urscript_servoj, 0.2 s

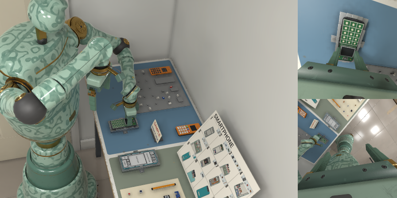R joints 138 36 -95 108 -92 123 -149, 347 -138 510, 0 0 -100, 0 -100 0, 110. L joints 42 46 -71 114 84 -106 -49, 341 207 37, -3 3 -100, -55 83 4, 41. Torso joints 391. Base. Camera 761 -1052 1465, -18 70 -69, 95 31 7
servoj([2.4101, 0.6273, -1.6554, 1.8817, -1.6142, 2.1458, -2.6023]) # right
rq_move(0) # right
servoj([0.7372, 0.7982, -1.2420, 1.9880, 1.4656, -1.8491, -0.8585]) # left
rq_move(160) # left
set_torso([0.391])
set_base([0.000, 0.000, 0.0000])

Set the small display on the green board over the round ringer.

servoj([0.7304, 0.8032, -1.2356, 1.9904, 1.4542, -1.8305, -0.8723]) # left
rq_move(168) # left
set_base([0.000, 0.000, -0.0002])
